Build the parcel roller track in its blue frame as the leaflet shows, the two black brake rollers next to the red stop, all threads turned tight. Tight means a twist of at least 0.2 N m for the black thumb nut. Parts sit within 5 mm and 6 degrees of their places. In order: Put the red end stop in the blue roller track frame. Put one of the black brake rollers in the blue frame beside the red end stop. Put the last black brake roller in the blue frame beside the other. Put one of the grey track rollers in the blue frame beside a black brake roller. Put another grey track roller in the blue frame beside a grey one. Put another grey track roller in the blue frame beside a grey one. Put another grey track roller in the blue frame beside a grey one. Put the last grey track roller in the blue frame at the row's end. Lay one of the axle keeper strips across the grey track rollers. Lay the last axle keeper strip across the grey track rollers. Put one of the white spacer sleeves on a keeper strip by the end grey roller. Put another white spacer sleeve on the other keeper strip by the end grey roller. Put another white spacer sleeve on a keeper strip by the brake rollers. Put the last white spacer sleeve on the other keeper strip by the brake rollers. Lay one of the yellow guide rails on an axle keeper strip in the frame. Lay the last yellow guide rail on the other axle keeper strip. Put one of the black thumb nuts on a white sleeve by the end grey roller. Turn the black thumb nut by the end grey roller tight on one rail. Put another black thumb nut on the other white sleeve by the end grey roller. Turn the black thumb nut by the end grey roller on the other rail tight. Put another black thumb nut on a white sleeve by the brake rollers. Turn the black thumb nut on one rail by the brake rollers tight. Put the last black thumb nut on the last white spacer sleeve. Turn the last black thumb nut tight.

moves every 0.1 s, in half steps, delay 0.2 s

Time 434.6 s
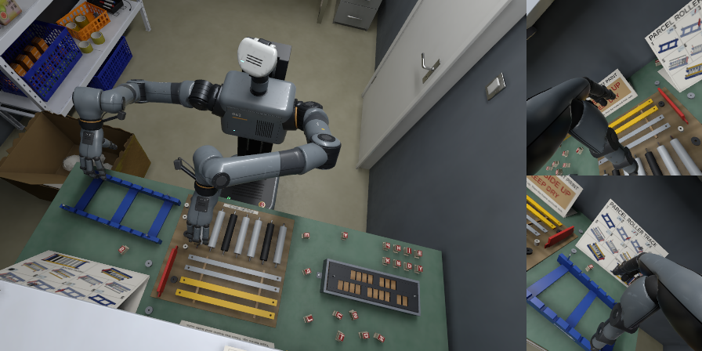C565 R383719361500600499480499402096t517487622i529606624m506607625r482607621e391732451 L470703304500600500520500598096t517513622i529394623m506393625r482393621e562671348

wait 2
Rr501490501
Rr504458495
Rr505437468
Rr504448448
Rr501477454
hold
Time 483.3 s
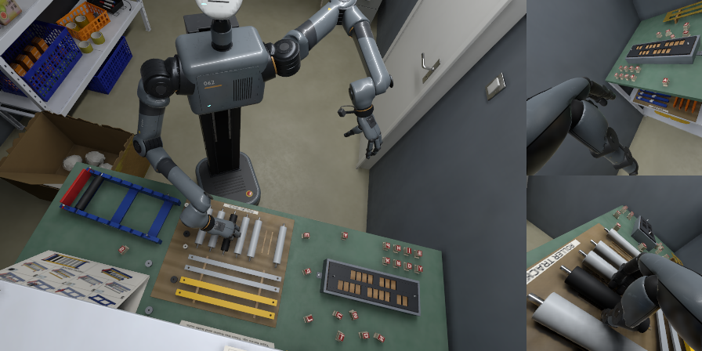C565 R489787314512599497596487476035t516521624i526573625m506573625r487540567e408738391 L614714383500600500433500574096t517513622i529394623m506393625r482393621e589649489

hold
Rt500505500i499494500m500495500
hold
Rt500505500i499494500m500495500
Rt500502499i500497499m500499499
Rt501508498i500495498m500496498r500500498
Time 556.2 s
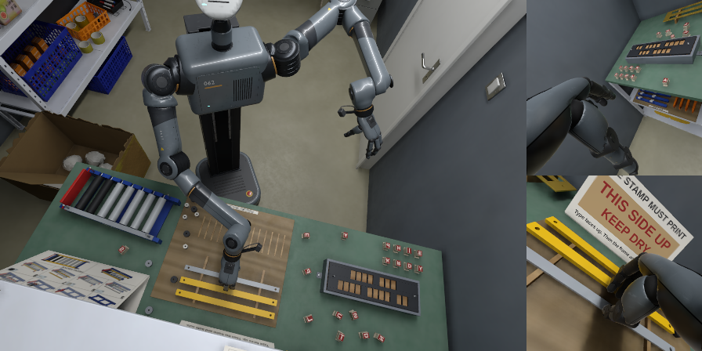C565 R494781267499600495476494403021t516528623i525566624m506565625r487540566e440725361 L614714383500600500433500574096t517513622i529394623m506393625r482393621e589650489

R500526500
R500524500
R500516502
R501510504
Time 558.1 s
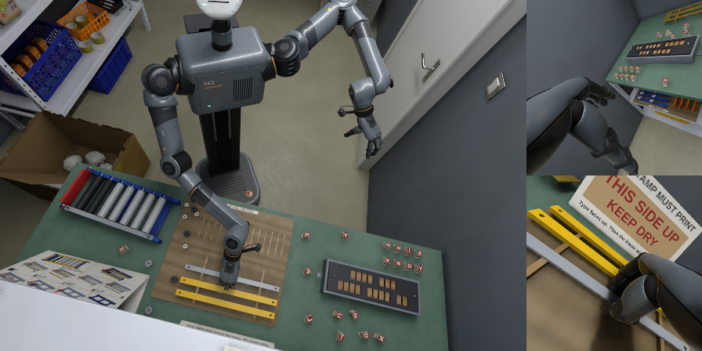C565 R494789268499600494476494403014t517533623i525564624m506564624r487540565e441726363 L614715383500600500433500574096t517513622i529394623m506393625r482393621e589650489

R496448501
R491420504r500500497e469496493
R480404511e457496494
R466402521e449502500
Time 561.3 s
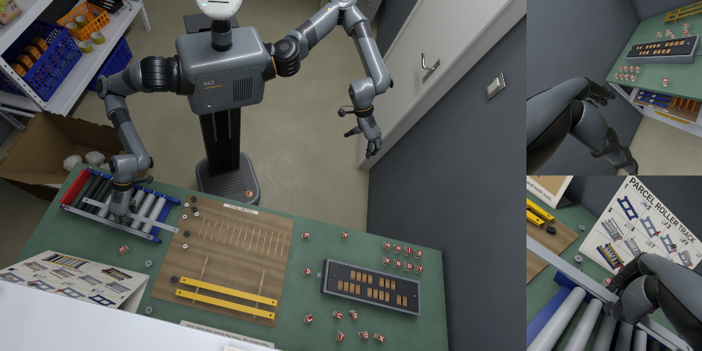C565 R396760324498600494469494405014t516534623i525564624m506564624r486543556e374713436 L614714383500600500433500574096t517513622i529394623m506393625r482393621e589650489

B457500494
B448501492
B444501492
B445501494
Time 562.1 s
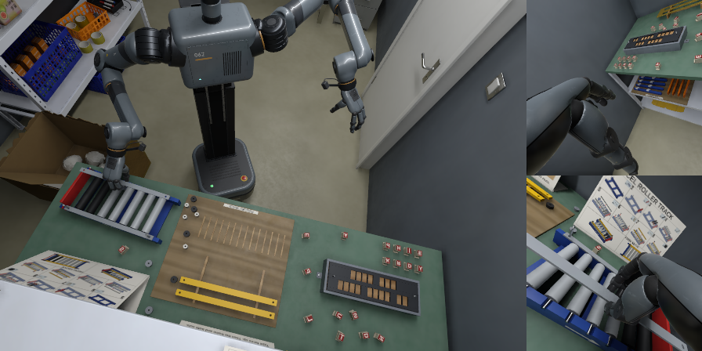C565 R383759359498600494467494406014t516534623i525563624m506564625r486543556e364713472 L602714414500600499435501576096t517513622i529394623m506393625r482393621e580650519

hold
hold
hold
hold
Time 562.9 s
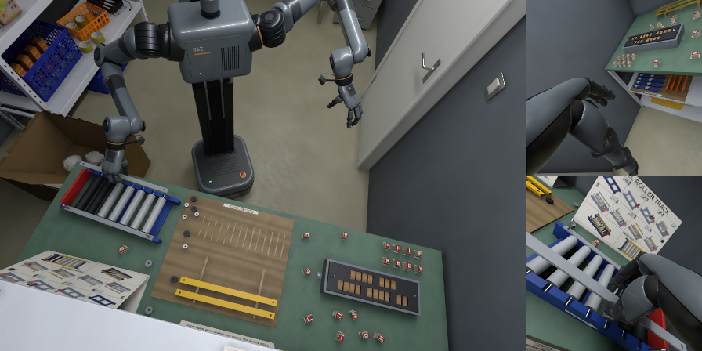C565 R381759365498600494467494406014t516534623i525563624m506564625r486543556e363713477 L601714418500600500435500576096t517513622i529394623m506393625r482393621e579650524

hold
R502504501500500502500
R504512501501500506500
R504518499
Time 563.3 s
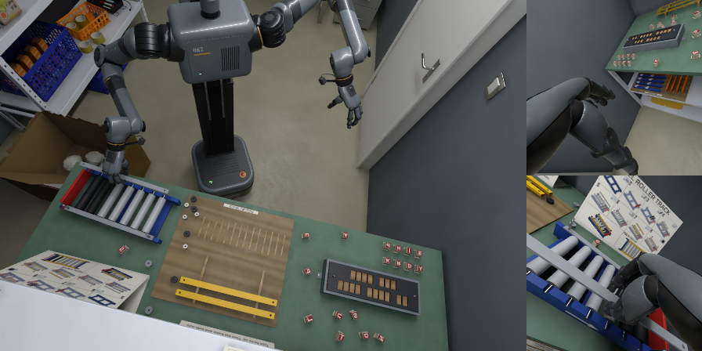C565 R382760364498600494467494406014t516534623i525563624m506564625r486543556e363713477 L601715418500600500435500576096t517513622i529394623m506393625r482393621e579650524

R503520497
R501512498
hold
R500498502
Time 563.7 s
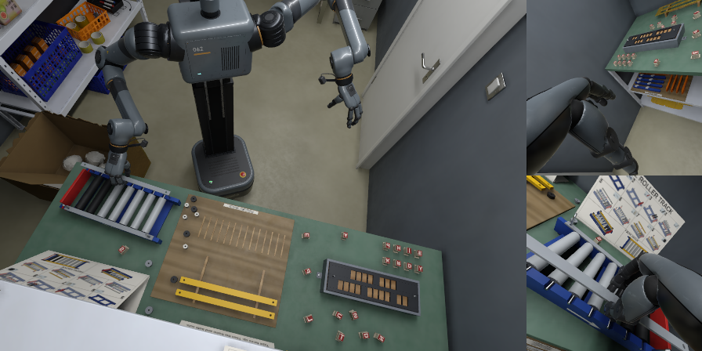C565 R382764364496600495467494406014t516534623i525563624m506564625r486543556e364715476 L601714418500600500435500576096t517513622i529394623m506393625r482393621e579650524

hold
hold
hold
R500500502500500502500
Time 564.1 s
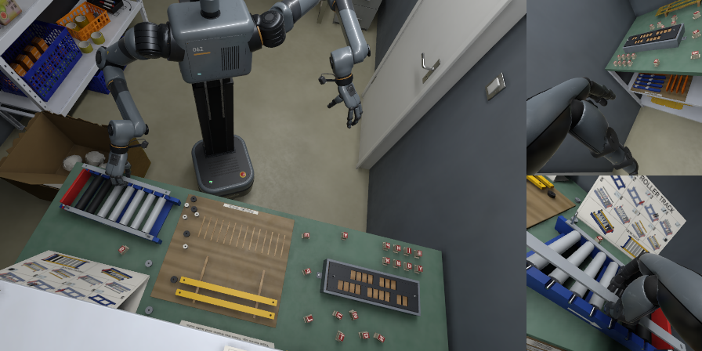C565 R382764364496600495467494406014t516534623i525563624m506564625r486543556e364715476 L601714418500600500435500576096t517513622i529394623m506393625r482393621e579650524

R501504504501500506500
R503506503501502506500
R503508503501502506500
R501510504
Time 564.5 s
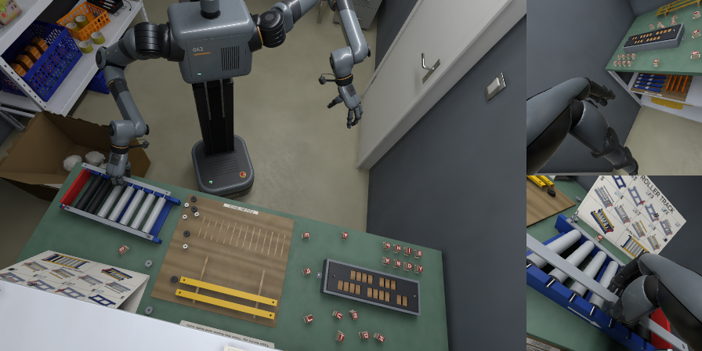C565 R382765364494600496467494406014t516534623i525563624m506564625r486543556e364715476 L601714418500600500435500576096t517513622i529394623m506393625r482393621e579650524

R500512502500500502500
R500508500
hold
hold
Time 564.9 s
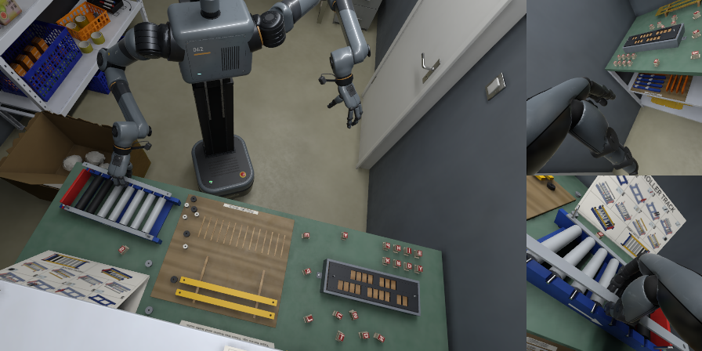C565 R382767365491600496466494406014t516534623i525563624m506564625r486543556e365717475 L601714418500600500435500576096t517513622i529394623m506393625r482393621e579650524

hold
R500502502498500499500
R500506502497502495500
R500510502497502495500
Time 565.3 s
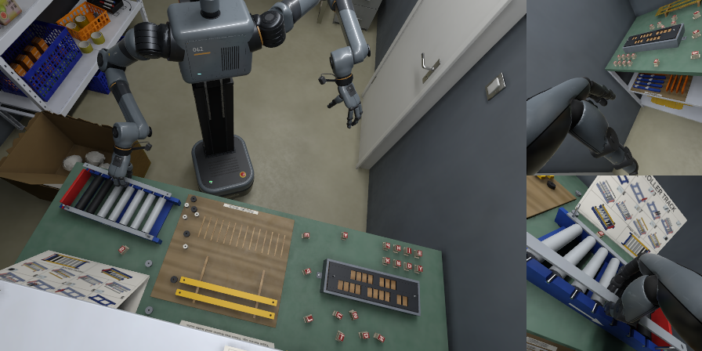C565 R382768365491600496466494406014t516534623i525563624m506564625r486543556e365717475 L601714418500600500435500576096t517513622i529394623m506393625r482393621e579650524

R500510500497500495500
R500508502
hold
hold
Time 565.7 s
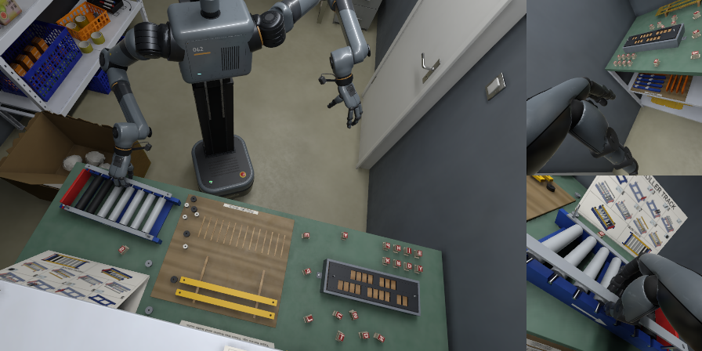C565 R382770365495600494466493406014t516534623i525563624m506564625r486543556e366718477 L601714418500600500435500576096t517513622i529394623m506393625r482393621e579650524

hold
R498510500
R498522500
R500526500502500500500
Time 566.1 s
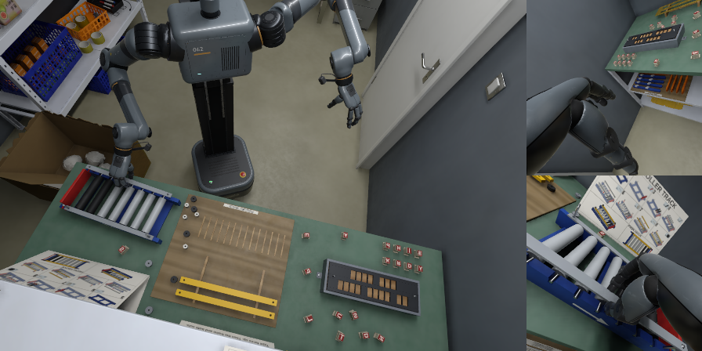C565 R382771365495600494466493406014t516534623i525563624m506564625r486543556e366718477 L601714418500600500435500576096t517513622i529394623m506393625r482393621e579650524

R500524500
R500514500
R500504500
hold
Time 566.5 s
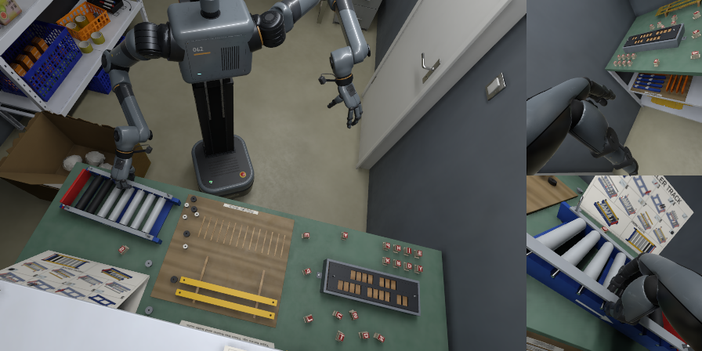C565 R382776365495600495466494406014t516534623i525563624m506564625r486543556e368719477 L601714418500600500435500576096t517513622i529394623m506393625r482393621e579650524

hold
Rt502507498i500495499m500496499
Rt501502500i500498500m500499500
Rt500499500i500501500m500501500
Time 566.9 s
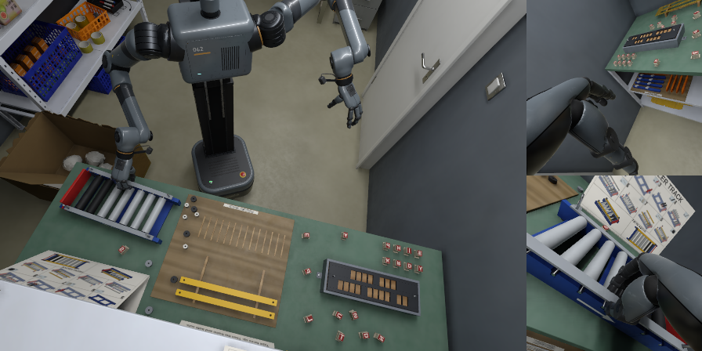C565 R382777365495600495466494406014t516533623i525563624m506564625r486543556e368720477 L601714418500600500435500576096t517513622i529394623m506393625r482393621e579650524

R500500502i500501500
R500500502t500498500i500503500m500502500r500500501
Rt500496500i500502500m500501500r500499505
Rt500496500
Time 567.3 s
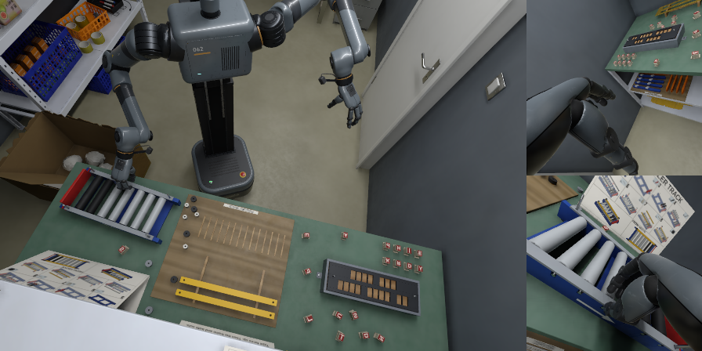C565 R382777365495600495466493406015t517533623i525564624m506565625r486543556e368720477 L601714418500600500435500576096t517513622i529394623m506393625r482393621e579650524

Rr500499505
R500498500r500499505
R500484500r500499505e489490498
R503470497r500499504
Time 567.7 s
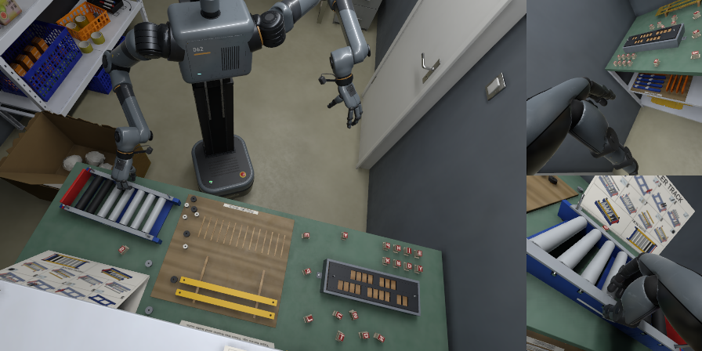C565 R382777365495600495466494406021t516529623i525566624m506566625r487542562e368720477 L601714418500600500435500576096t517513622i529394623m506393625r482393621e579650524

R518462481500496500500
R538460460502492500500
R556474441502488500500
R567490430502486500500
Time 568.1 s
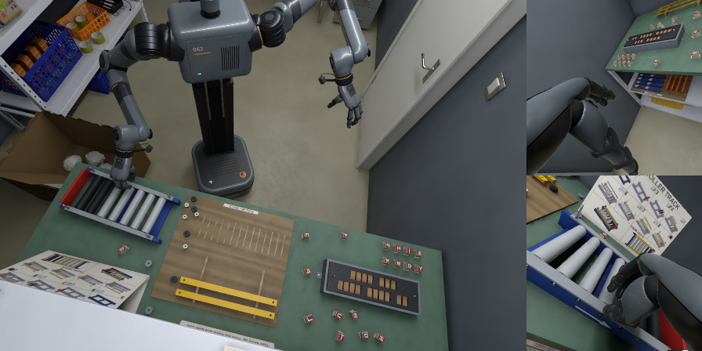C565 R385770362495600495467493406021t516528623i525566624m506566625r487540566e366718475 L601714418500600500435500576096t517513622i529394623m506393625r482393621e579650524

R570500425501484498500e507522410
R571500427501484498500e513518408
R571500427502484500500e522518410
R573498427500484500500e530516412
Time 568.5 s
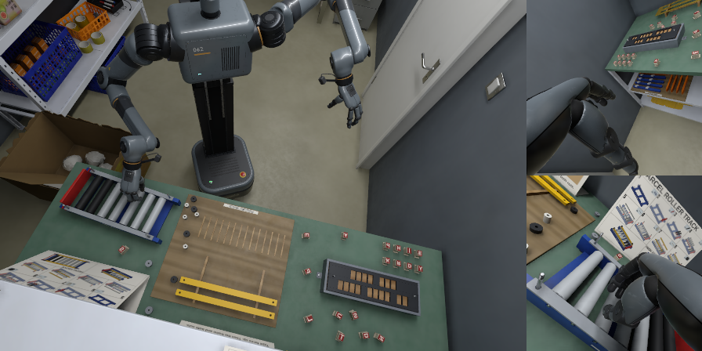C565 R399768347497600496477495403021t516528623i525566624m506566625r487540567e366723458 L601715418500600500435500576096t517513622i529394623m506393625r482393621e579650524

R573498427500486498500e533514416
R573500427501486498500
R571500427501484498500
R571500427501484498500
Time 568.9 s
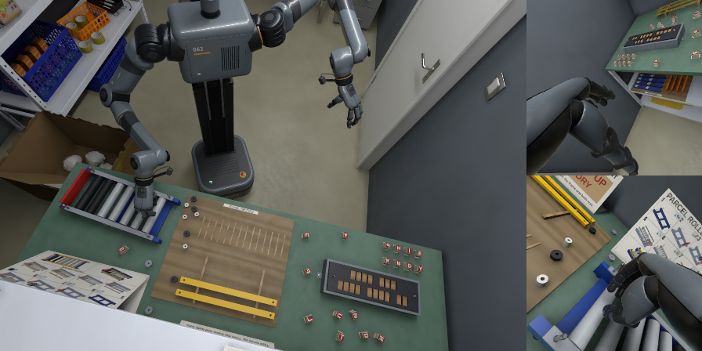C565 R414768331498600497488497401021t516528623i525566624m506566625r487540567e372726438 L601715418500600500435500576096t517513622i529394623m506393625r482393621e579650524

R571500429500484498500
R573500427500484498500
R571502427500486500500
R569506430500486500500
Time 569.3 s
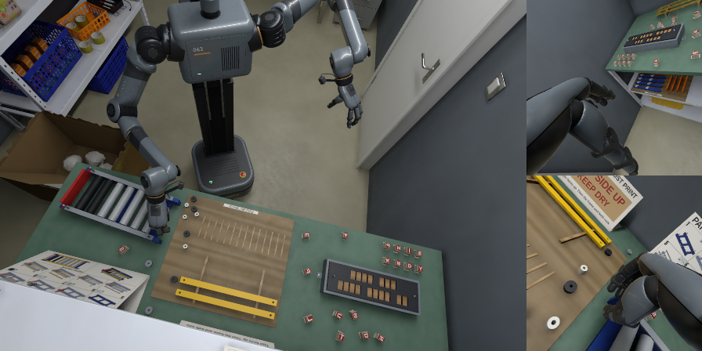C565 R430768315499600498500498400021t516528623i525566624m506566625r487540567e382727421 L601714418500600500435500576096t517513622i529394623m506393625r482393621e579650524

R558526443500488498500
R541546457500492498500
R521550476500496498500
R508540492
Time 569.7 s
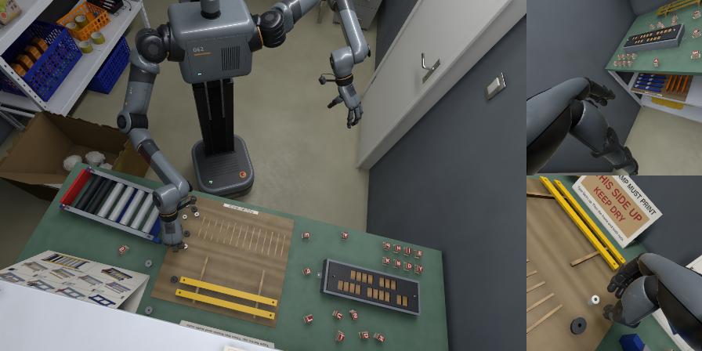C565 R443772301499600499510500400021t516528623i525566624m506566625r487540567e395725406 L601715418500600500435500576096t517513622i529394623m506393625r482393621e579650524

R500522500
R499508502
R499502502500500500500
hold
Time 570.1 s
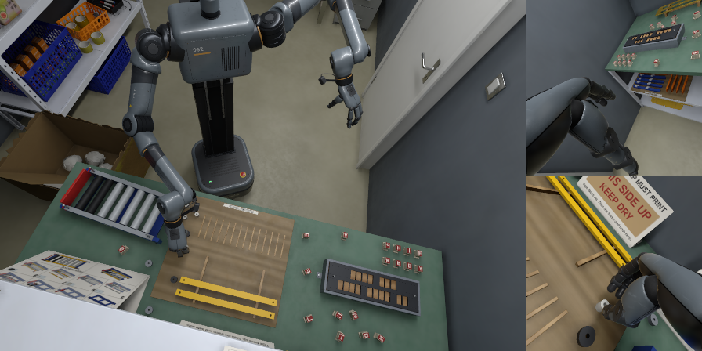C565 R445778299500600499511499401021t516528623i525566624m506566625r487540567e401725404 L601714418500600500435500576096t517513622i529394623m506393625r482393621e579650524

R500502500
R498512499
R496522499
R498528499
R500532500
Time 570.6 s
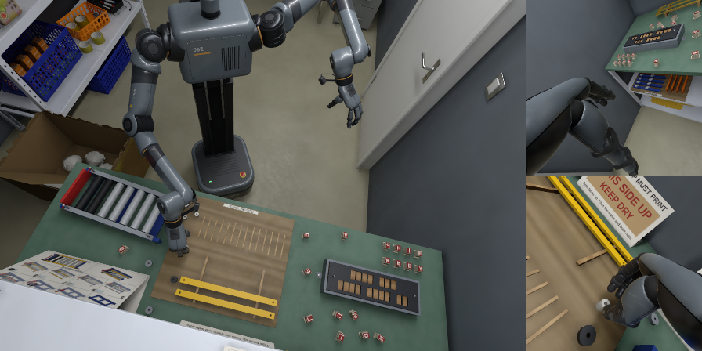C565 R445780299500600500511500401021t516528623i525566624m506566625r487540567e401725404 L601715418500600500435500576096t517513622i529394623m506393625r482393621e579650524

R502530500
R500524500
R498512500
hold
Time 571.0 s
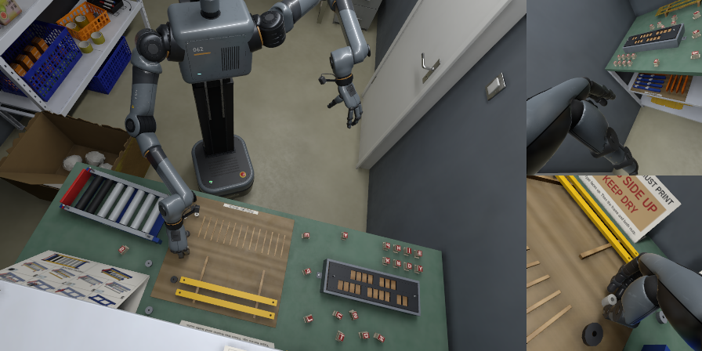C565 R445786299500600500511500401021t516528623i525566624m506566625r487540567e403726404 L601714418500600500435500576096t517513622i529394623m506393625r482393621e579650524

hold
R500500500
Rt500502500i500498500m500497500
Rt500504500i500496500m500494500
Ri500496500
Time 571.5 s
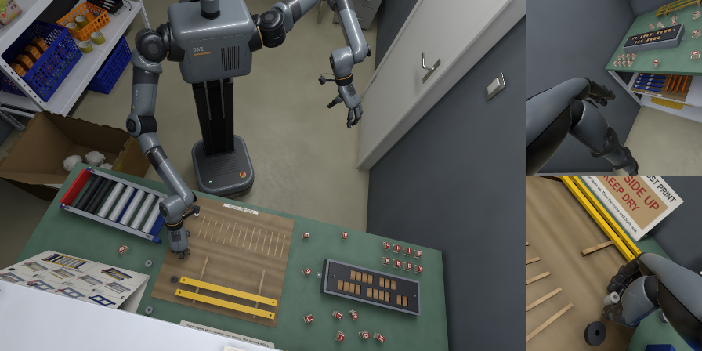C565 R445788299500600499511499401021t516528623i525566624m506566625r487540567e404726404 L601714418500600500435500576096t517513622i529394623m506393625r482393621e579650524

Rt500504500i500496500m500494499
Rt500504500i500495500m500494499
Rt500499500m500499500
Rt500502499i500500499m500499499
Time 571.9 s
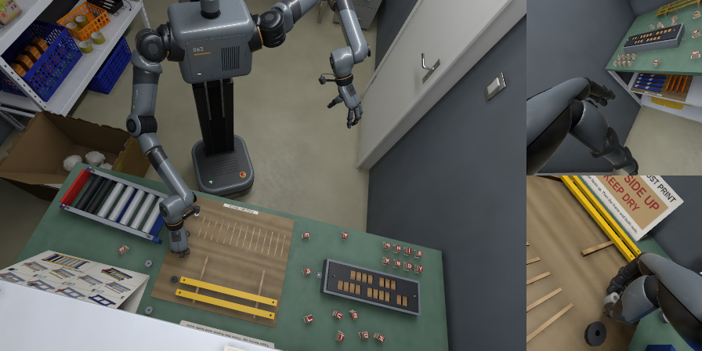C565 R445788299500600499511499401012t517532624i525561625m506559625r487540567e404726404 L601714418500600500435500576096t517513622i529394623m506393625r482393621e579650524

Rt501507498i500499499m500498498r500500499
R500498500t501509498m500497499r500500497
R500486500t501506499
R498468500i500497499r500500497
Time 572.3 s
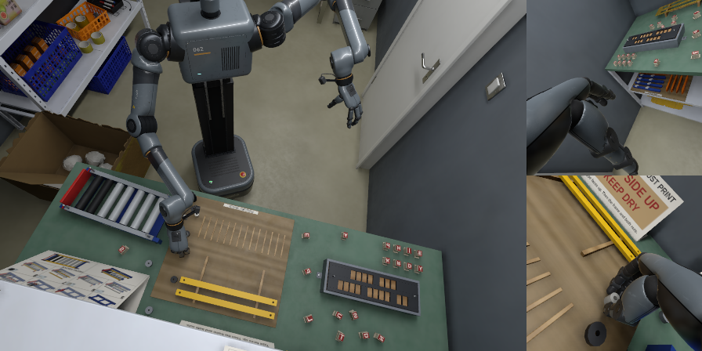C565 R445788299500600499511499401011t517532623i525561624m506559624r487540566e404726404 L601715418500600500435500576096t517513622i529394623m506393625r482393621e579650524

R498442500t500504499r500500497e476486494
R496420501
R484410502t500505498r500500497
R466412506t500506498m500497498
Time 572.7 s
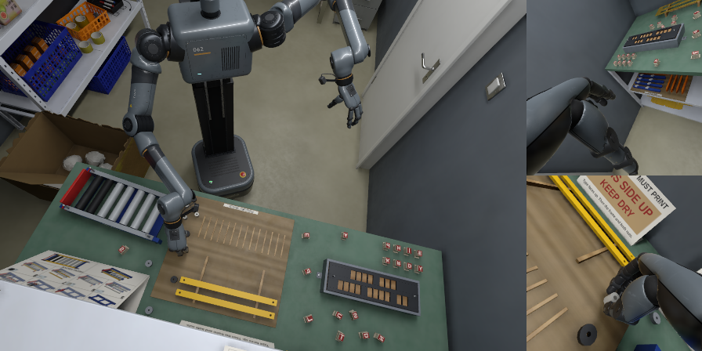C565 R445779299500600499511499401011t517532624i525561624m506559625r487541562e401725404 L601714418500600500435500576096t517513622i529394623m506393625r482393621e579650524

R443428512t500507498i500497499r500501498
R422448517502500500500m500496498r500501498
R406474521r500501498
R402490522r500501498
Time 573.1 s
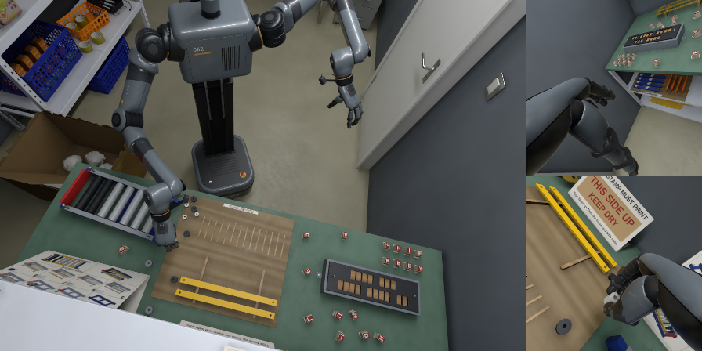C565 R436762301500600499511499401010t517533623i525561624m506558624r487541559e392722405 L601715418500600500435500576096t517513622i529394623m506393625r482393621e579650524

R404500521
R416502518
R441510512
R468518506
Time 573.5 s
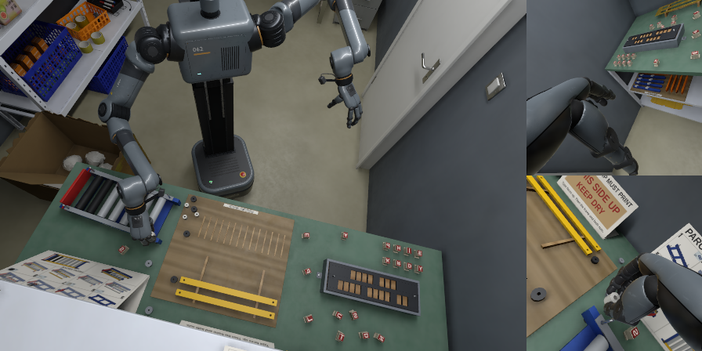C565 R415760306500600499511499401010t517533623i525561624m506558624r487542557e379719413 L601714418500600500435500576096t517513622i529394623m506393625r482393621e579650524

R488516503
R498508500
hold
hold
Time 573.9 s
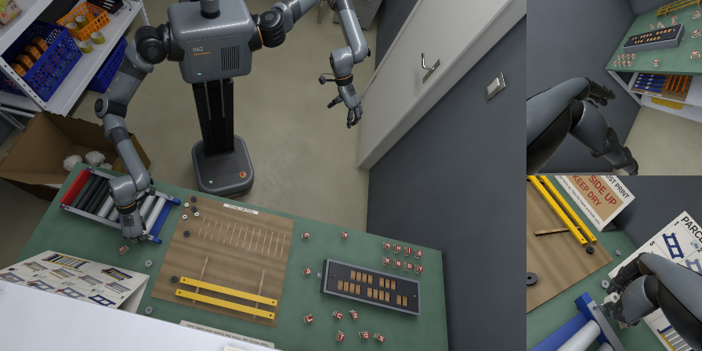C565 R409762307500600500511500401010t517533623i525561624m506558624r487542557e375719417 L601714418500600500435500576096t517513622i529394623m506393625r482393621e579650524

hold
R500506500
R500514500498500499500
R500520502
R499520502
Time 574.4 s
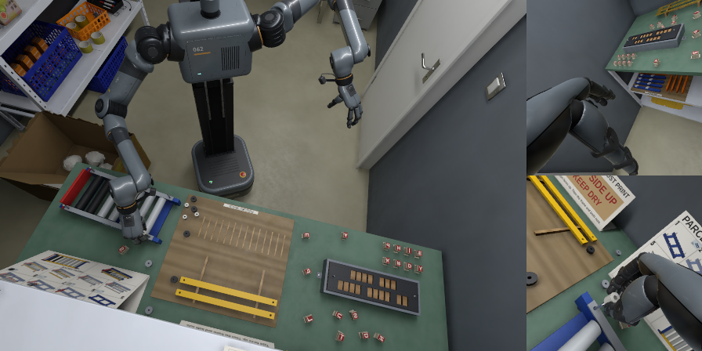C565 R409763307500600499511499401010t517533623i525561624m506558624r487542557e376719417 L601714418500600500435500576096t517513622i529394623m506393625r482393621e579650524

R498512500
hold
hold
hold
